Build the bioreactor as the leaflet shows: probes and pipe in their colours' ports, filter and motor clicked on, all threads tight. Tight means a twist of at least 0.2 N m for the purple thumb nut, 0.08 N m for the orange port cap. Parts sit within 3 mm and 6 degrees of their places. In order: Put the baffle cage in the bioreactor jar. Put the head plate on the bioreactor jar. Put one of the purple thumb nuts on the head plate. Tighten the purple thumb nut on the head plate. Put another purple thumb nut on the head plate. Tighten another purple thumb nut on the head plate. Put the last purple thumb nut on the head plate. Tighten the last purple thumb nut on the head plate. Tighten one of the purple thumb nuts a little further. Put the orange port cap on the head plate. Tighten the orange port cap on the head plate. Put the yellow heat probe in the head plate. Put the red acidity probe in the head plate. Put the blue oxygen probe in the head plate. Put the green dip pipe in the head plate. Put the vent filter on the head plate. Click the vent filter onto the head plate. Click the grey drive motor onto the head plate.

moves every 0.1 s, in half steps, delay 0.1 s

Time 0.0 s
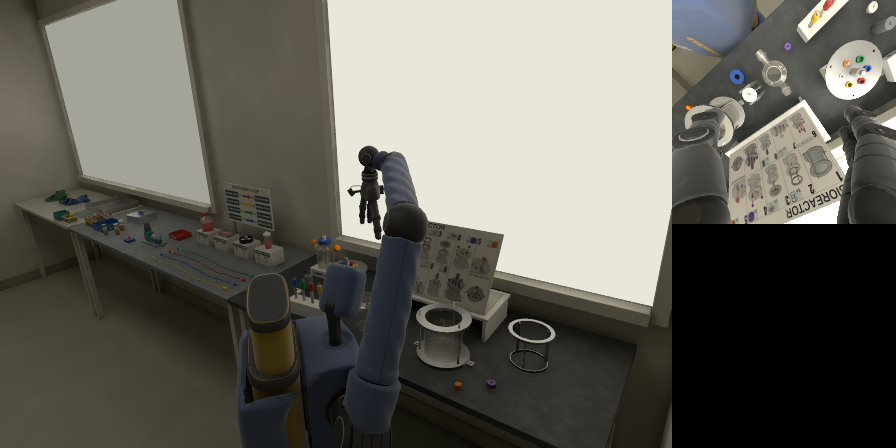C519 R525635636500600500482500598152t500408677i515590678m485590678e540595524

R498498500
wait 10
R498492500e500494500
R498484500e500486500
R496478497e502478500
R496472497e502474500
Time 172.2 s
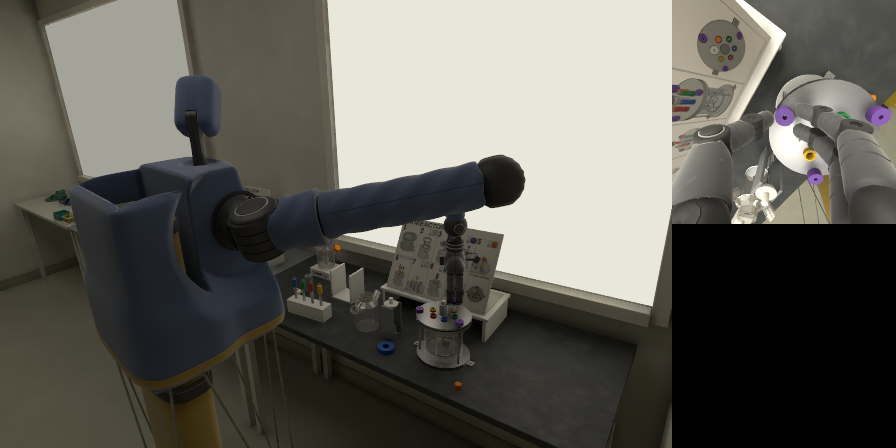C519 R591688591500600500491500400026t500475676i515523678m485524678e585559491

R496496501500402500500e497480508
R496498497500402500500
R496500497500402500500
R496502497500404500500e499488510
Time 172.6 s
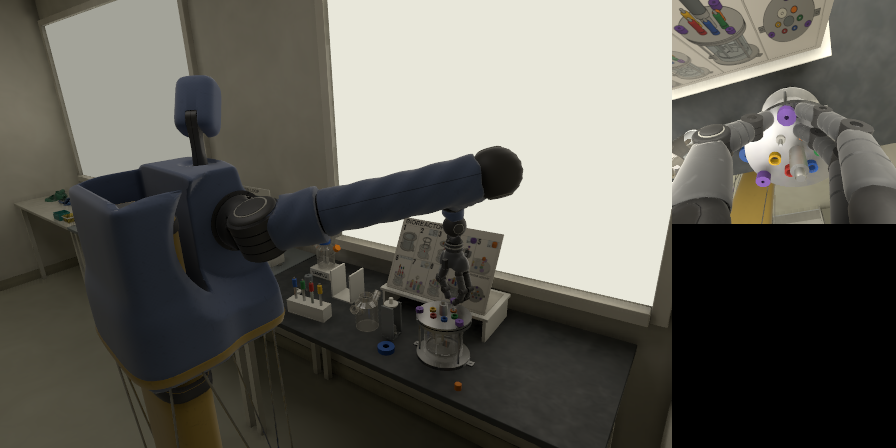C519 R591688591501600500560500420026t500475676i515523678m485524678e584555493

R494504497500402500500
R496504497500400500500e496484512
R496502499500424500500
R496498501500462500500
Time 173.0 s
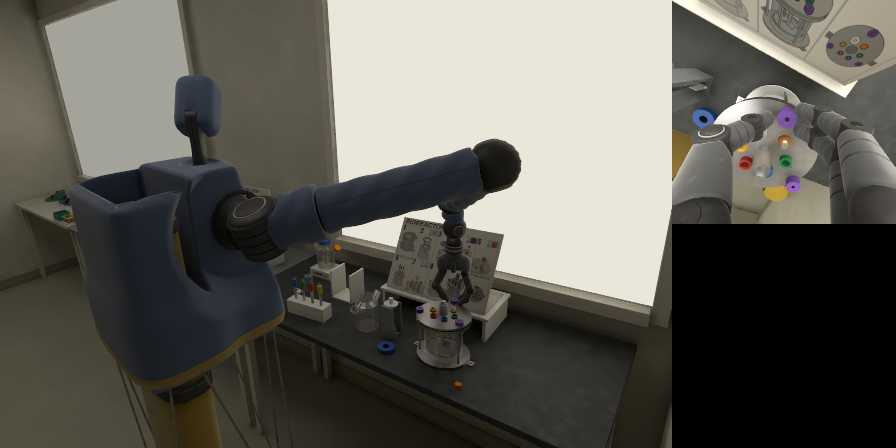C519 R591689591501600500599499484026t500475676i515524678m485524678e583550495

hold
hold
Rt500503500i500496500m500496500
Rt500504500
Rt500504500i500496500m500496500
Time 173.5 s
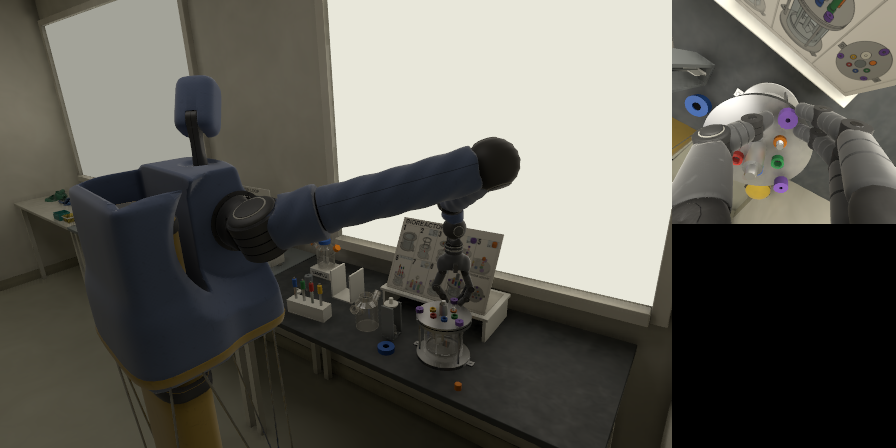C519 R591689590501600500599499488025t500476676i515523678m485523678e583550495

Rt500504500i500501500m500496500
Rt500504500m500495500
Rt500504500m500500501
Rt500501500i500497500m500499500
Rt500503498i500495499m500496498
R498498500t500505497i500493498m500493497
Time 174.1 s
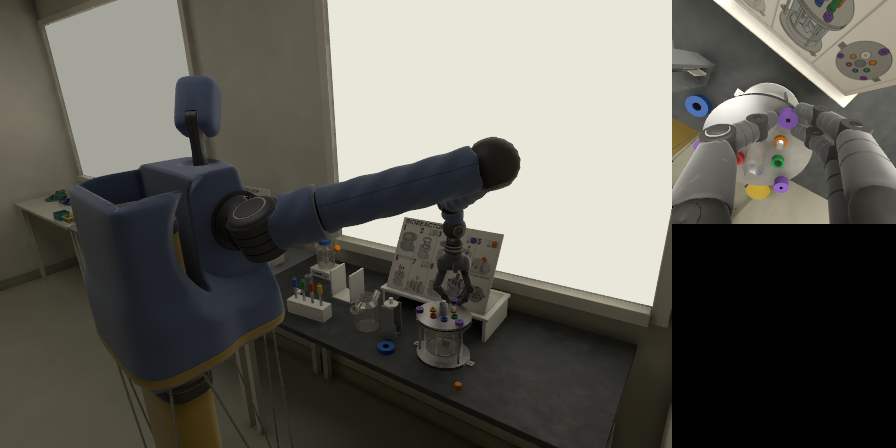C519 R591689590501600500599499488018t500481677i515523678m485520679e583550495

hold
R496496499500506500500t500506498
R498496502500542500500
R497496504500578500500
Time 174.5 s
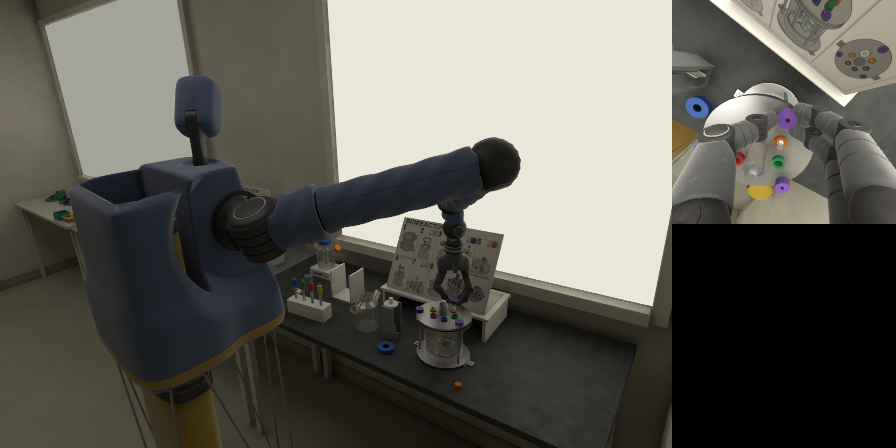C519 R591689590501600500598500483015t500481676i515521678m485518678e583550495

R500496502500596500500t500506498e505522493
R500496502500600500500t500508498i500494499
R500496502500602498500t500509497i500494498m500494498
R500498500500600498500e505526495
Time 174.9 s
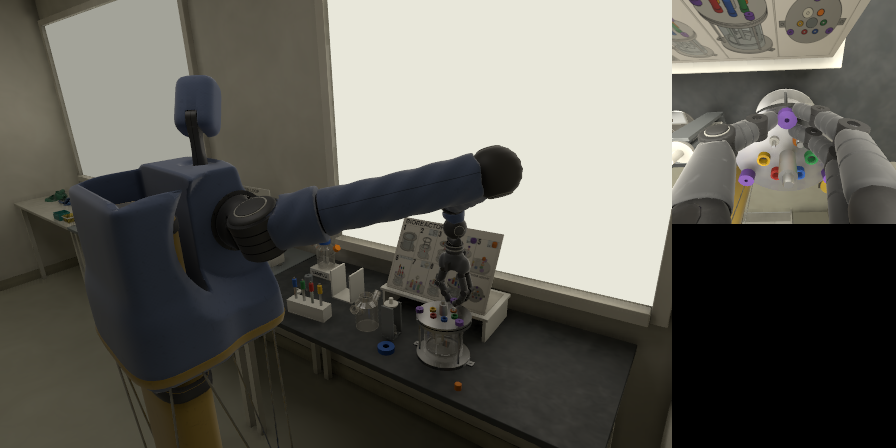C519 R591689591500600500563500423015t500481676i515520678m485517677e584554494

R500498500500600500500
R500498500500600500500
R500498498500600500500e503522494
R498498498500600500500
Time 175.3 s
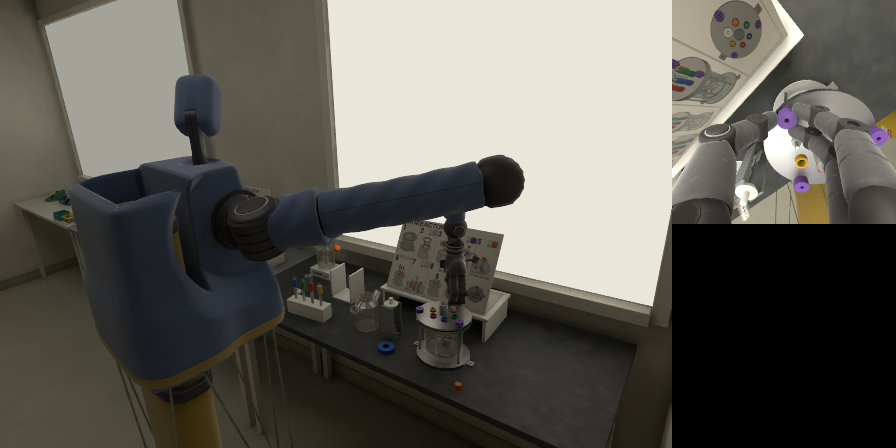C519 R592689592500600501494501400014t500481676i515520678m485517677e585560492

R499496496500602500500
R499496496498600500500e503522494
R499498496498598500500
R497498495498598498500e502518498
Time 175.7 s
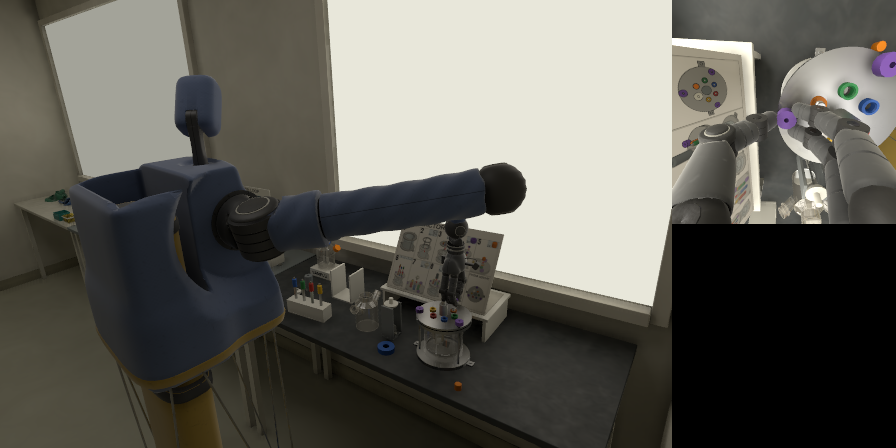C519 R592689592500600501428500431014t500481676i515519677m485516677e586563490

R497498495500598498500
R495498495500596500500
R495498493500594502500e501516492
R495498493500594500500
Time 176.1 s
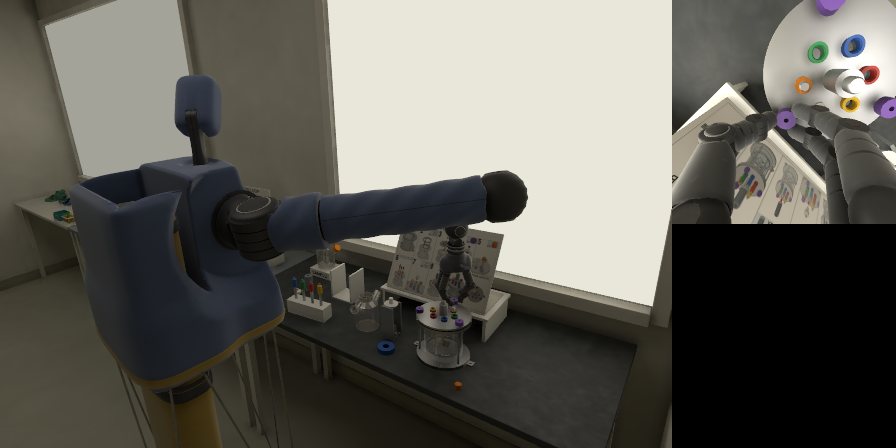C519 R593689591501600501400501496014t500481676i515519677m485516677e586567488

R493498495498596500500
R493498495500596500500
R493498495500596500500e501516494
R493498495500596500500t500510496i500496499m500496499e501512496
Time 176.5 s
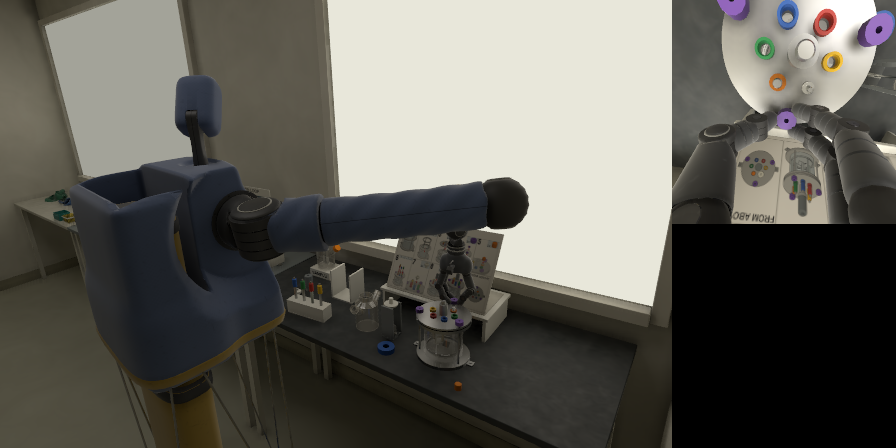C519 R593690590501600501428500569014t500481676i515519677m485516677e586571487

R490498497500596502500e501514496
R490498499500596502500
R490498499500596500500
R490498499500596500500
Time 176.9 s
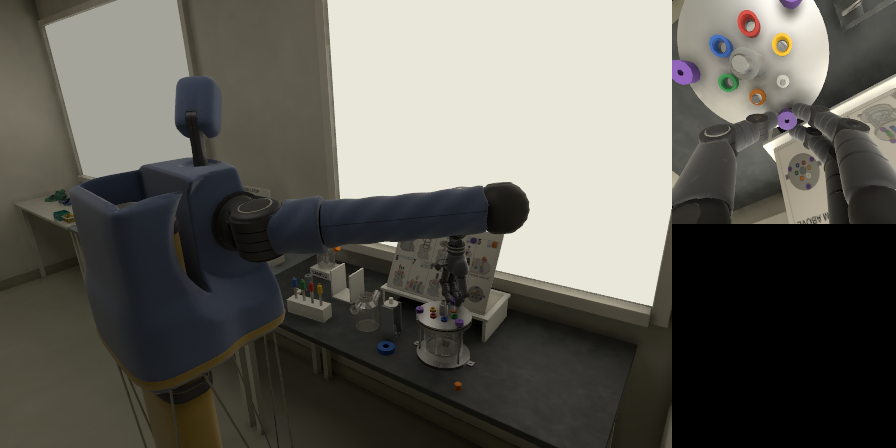C519 R592690590501600501492499600014t500482676i515520678m485517678e586574485

R490498500500594500500e502514500
R492498501500594500500e499510504
R491498503500596500500i500494498m500493498e502514502
R493498503500596500500e500520500
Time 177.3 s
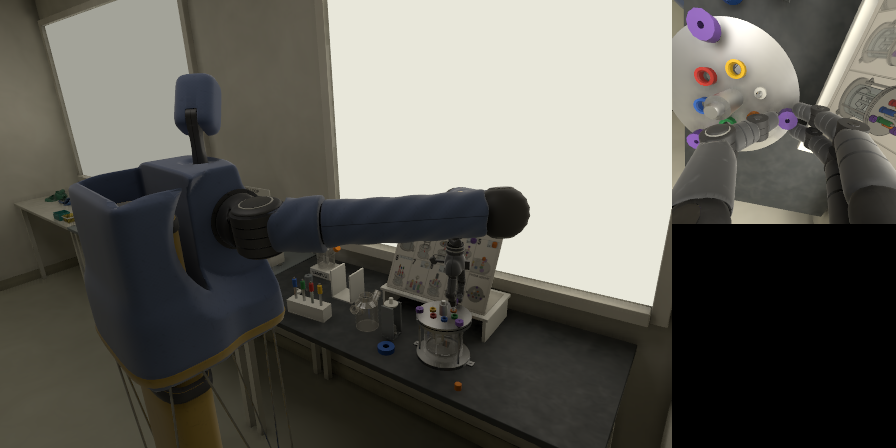C519 R592690590501600501551499586014t500483676i515520678m485518678e586576485

R493498503500596500500
R493498503500590500500
R496498501500556500500
R496498501500520500500
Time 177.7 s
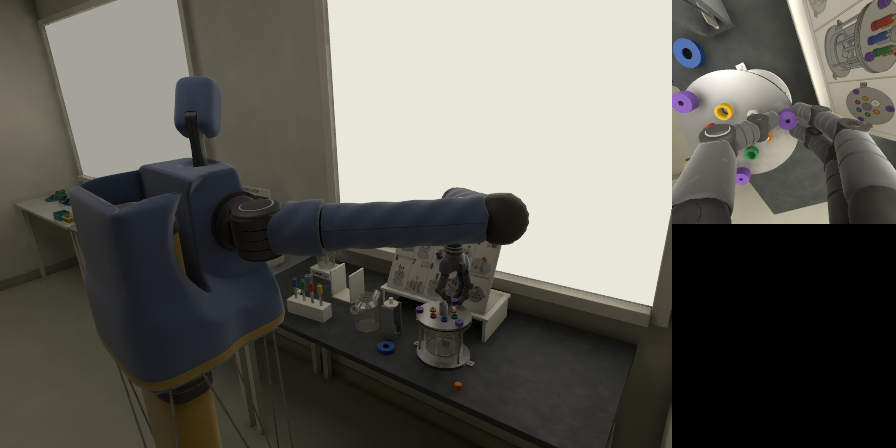C519 R591690590501600500593499536014t500483675i515520678m485518678e586579485

hold
Rt500507498i500495499
R498498500t500505498i500496499m500494498
Rt500502499i500499499m500498499e499492504
R498496500500498500500t500499500i500501500m500501500e500484502
